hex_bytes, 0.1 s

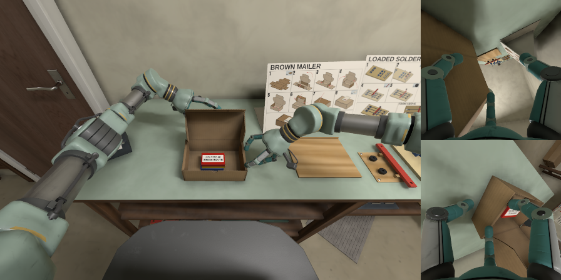R 151 534 381, -57 82 1, -82 -57 5, 68, tips 0 -43 146, 37 23 147, -37 16 146. L -4 459 540, 84 53 -5, 0 9 100, 110, tips 0 64 147, 54 -31 147, -54 -31 147. Base. Head 0 49. Camera 1461, 0 75 66, 100 0 0

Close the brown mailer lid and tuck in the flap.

800800800800800800A048008008008008008008008008007F17C783880D810866297800800800800800800800800800800800800800800
